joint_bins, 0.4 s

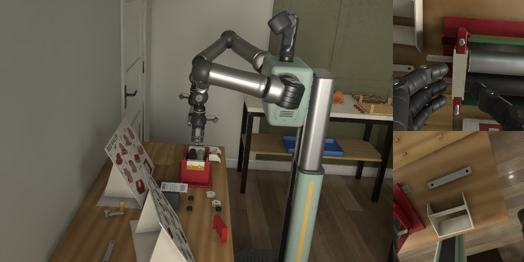R joints 121 50 -130 120 -68 9 -99, 455 -284 196, -1 0 -100, -29 -96 0, 126, tips 0 -81 142, 23 104 128, 0 80 144, -23 104 128. L joints 102 -2 -111 99 -66 8 100, 429 -82 152, 1 -3 -100, 1 100 -3, 27, tips 0 23 145, 23 -21 146, 0 -22 147, -23 -21 147. Torso joints 811. Base. Camera 406 1798 909, 1 -94 -35, -100 -4 6

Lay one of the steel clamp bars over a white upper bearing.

67 116 146 99 142 95 81 255 128 128 128 128 128 128 128 128 128 128 128 128 128 128 128 128 128 128 128 56 128 128 128 128 128 128 128 128 128 128 128 128 129 128 128 128
